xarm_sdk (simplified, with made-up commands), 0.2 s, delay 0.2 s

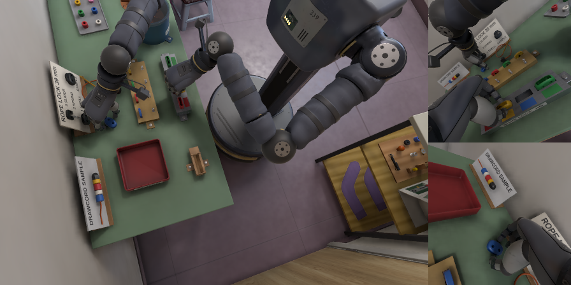R 721 -91 14, 0 0 -100, 94 33 0, 22, tips 15 21 124, 15 72 125, 6 43 74, -10 41 66, -21 39 59. L 487 -77 45, 4 0 -100, -97 25 -3, 2, tips 15 -34 124, 16 -58 125, 7 -45 63, -10 -42 56, -22 -41 51. Base. Camera 708 272 812, -28 -16 -95, -82 55 15
right.set_servo_cartesian([720.7, -91.0, 14.4, 179.9, 0.0, 109.4])
right.set_gripper_position(196)
right.move_thumb(15.2, 20.5, 123.9)
right.move_index(15.4, 72.0, 125.0)
right.move_middle(6.2, 43.3, 74.0)
right.move_ring(-9.7, 40.5, 65.6)
right.move_little(-21.4, 39.0, 59.3)
left.set_servo_cartesian([486.7, -77.0, 45.0, -178.0, 0.5, -104.5])
left.set_gripper_position(18)
left.move_thumb(15.1, -34.3, 124.0)
left.move_index(16.3, -57.7, 125.2)
left.move_middle(6.6, -45.0, 62.9)
left.move_ring(-10.0, -42.3, 56.0)
left.move_little(-21.9, -41.4, 50.7)
base.move(0.0, 0.0, 0.0)

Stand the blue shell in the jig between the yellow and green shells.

right.set_servo_cartesian([720.6, -91.2, 12.8, 180.1, 0.0, 109.4])
right.set_gripper_position(158)
right.move_thumb(15.2, 24.2, 124.0)
right.move_index(15.4, 69.4, 125.0)
right.move_middle(6.2, 43.5, 74.6)
right.move_ring(-9.7, 40.6, 65.8)
right.move_little(-21.3, 39.0, 59.6)
left.set_servo_cartesian([487.2, -76.6, 44.7, -178.1, 0.5, -104.5])
left.set_gripper_position(3)
left.move_thumb(15.6, -36.8, 123.0)
left.move_index(16.8, -54.7, 124.2)
left.move_middle(6.6, -45.0, 62.8)
left.move_ring(-10.5, -41.8, 56.5)
left.move_little(-21.5, -41.4, 50.6)
